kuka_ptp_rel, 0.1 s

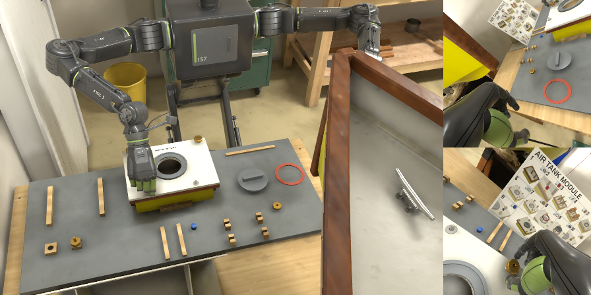R joints 113 60 -121 105 68 -52 54, 540 -298 135, 0 -1 -100, 100 0 0, 18, tips 15 24 124, 15 70 125, 6 43 73, -10 41 65, -21 38 58. L joints 110 68 -107 99 110 -56 -21, 497 295 191, 1 0 -100, -68 73 -1, 22, tips 15 -21 124, 15 -73 125, 7 -43 74, -10 -40 66, -21 -39 60. Torso joints 376. Base. Camera 1373 -309 1095, -69 18 -70, 25 97 1

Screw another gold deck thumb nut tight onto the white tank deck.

R: PTP_REL {A1 -0.25, A2 0.36, A3 0.02, A4 -2.30, A5 7.71, A6 2.79, A7 -13.64}
R: GRIP(18.0)
L: PTP_REL {A1 -0.05, A2 0.00, A3 -0.03, A4 0.01, A5 -0.02, A6 0.07, A7 -0.02}
L: GRIP(21.9)
